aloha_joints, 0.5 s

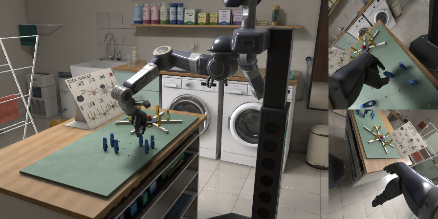R joints 106 43 -50 111 86 -116 -53, 270 -402 172, 0 0 -100, 71 71 0, 96, tips 15 -12 123, 21 106 124, 4 106 125, -13 107 122, -28 104 102. L joints -9 90 112 83 -83 -103 -164, 423 300 82, 0 0 -100, 0 100 0, 13, tips 15 -27 124, 15 -67 125, 6 -43 74, -10 -40 66, -21 -39 60. Torso joints 614. Base. Camera -252 1441 603, 42 -86 -30, -90 -43 -1
[-0.163, 1.579, 1.962, 1.445, -1.449, -1.802, -2.859, 0.13, 0.015, -0.027, 0.124, 0.015, -0.067, 0.125, 0.006, -0.043, 0.074, -0.010, -0.040, 0.066, -0.021, -0.039, 0.060, 1.858, 0.756, -0.870, 1.940, 1.502, -2.017, -0.922, 1.00, 0.015, -0.012, 0.123, 0.021, 0.106, 0.124, 0.004, 0.106, 0.125, -0.013, 0.107, 0.122, -0.028, 0.104, 0.102, 0.614, 0.000, 0.000, 0.000]

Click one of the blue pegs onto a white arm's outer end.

[-0.158, 1.545, 1.980, 1.431, -1.422, -1.781, -2.867, 0.00, 0.015, -0.036, 0.124, 0.016, -0.058, 0.125, 0.006, -0.043, 0.074, -0.010, -0.040, 0.065, -0.021, -0.039, 0.060, 1.859, 0.756, -0.870, 1.940, 1.502, -2.018, -0.923, 1.00, 0.015, -0.012, 0.123, 0.021, 0.106, 0.124, 0.004, 0.106, 0.125, -0.013, 0.107, 0.122, -0.028, 0.104, 0.102, 0.614, 0.000, 0.000, 0.000]
